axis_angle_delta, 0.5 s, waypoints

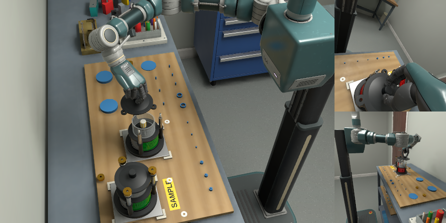R 535 -57 232, 1 0 -100, -61 79 0, 13, tips 15 32 124, 25 61 125, 7 60 125, -10 43 56, -22 42 51. Base. Camera 627 813 1088, -15 -67 -73, -97 22 0

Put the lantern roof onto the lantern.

position: -0.6 1.5 -0.6; rotation: 0.00 -0.03 1.00 13.3; gripper: 0.0; thumb: 0.2 1.9 -0.6; index: -0.3 -1.0 -0.3; middle: -0.1 -1.0 -0.4; ring: 0.0 -0.1 0.0; little: 0.0 0.0 0.0
